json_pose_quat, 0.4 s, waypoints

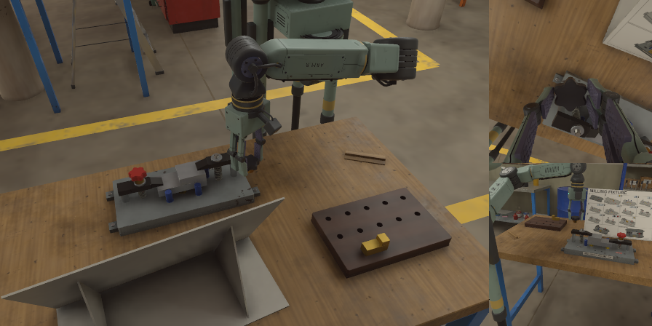R 556 -354 144, 0 0 -100, 38 -92 0, 48. Base. Camera 1218 -601 731, -72 26 -65, 36 93 -2
{"arm": {"position": [0.556, -0.354, 0.144], "rotation": [0.001, -0.981, -0.196, 0.000], "gripper": 0.048}, "base": [0.000, 0.000, 0.000]}

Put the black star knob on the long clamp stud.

{"arm": {"position": [0.482, -0.399, 0.155], "rotation": [0.000, -0.909, -0.417, 0.001], "gripper": 0.037}}
